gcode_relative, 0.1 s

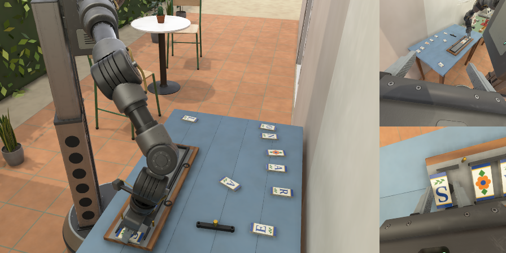R 88 -749 34, -32 18 -93, 49 87 0, 44. L 340 258 495, 16 -93 -33, -98 -11 -17, 110. Camera 102 -1443 798, 19 83 -53, 97 -23 0

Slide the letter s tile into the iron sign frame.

T1 G91 G1 X4.8 Y8.7 Z0.3 A0.0 B0.0 C0.0 S45.0
